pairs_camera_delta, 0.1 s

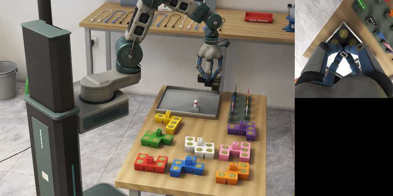R 278 -100 2126, 0 90 43, -23 42 -88, 16, tips 0 -18 157, 15 0 158, 0 17 158, -14 0 157. Base. Camera 1740, 1 -90 -43

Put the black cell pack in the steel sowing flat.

position x=+0 y=+7 z=+3 rotation rx=-0.7 ry=+0.0 rz=+0.1 grip=-15 thumb thumb_x=+0 thumb_y=+16 thumb_z=-8 index index_x=-24 index_y=+0 index_z=-15 middle middle_x=+2 middle_y=-24 middle_z=-14 ring ring_x=+21 ring_y=+0 ring_z=-13 | base forward=+0 left=+0 turn_left=+0.0
